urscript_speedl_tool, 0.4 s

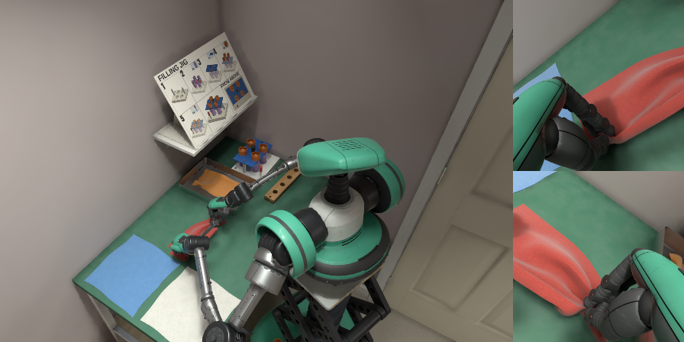R -154 1238 963, -10 99 -14, -89 -2 45, 0, tips 15 35 124, 23 46 124, 5 44 123, -10 42 56, -22 42 51. L -246 1238 821, 5 99 11, 78 3 -62, 0, tips 13 -38 122, 25 -46 124, 6 -54 122, -10 -43 56, -22 -42 51. Base. Camera 1273, 1 70 71, 100 -1 0

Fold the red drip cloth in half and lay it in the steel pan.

speedl(in_tool([-0.001, -0.007, 0.005, 0.00, 0.00, 0.00]), a=5) # right
rq_move(254) # right
set_thumb([0.000, 0.000, 0.000]) # right
set_index([0.000, 0.000, 0.000]) # right
set_middle([0.000, 0.000, 0.000]) # right
set_ring([0.000, 0.000, 0.000]) # right
set_little([0.000, 0.000, 0.000]) # right
speedl(in_tool([0.001, 0.007, 0.006, 0.01, -0.01, -0.01]), a=5) # left
rq_move(255) # left
set_thumb([0.000, 0.000, 0.000]) # left
set_index([0.000, 0.000, 0.000]) # left
set_middle([0.000, 0.000, 0.000]) # left
set_ring([0.000, 0.000, 0.000]) # left
set_little([0.000, 0.000, 0.000]) # left
set_base([0.000, 0.000, 0.000])
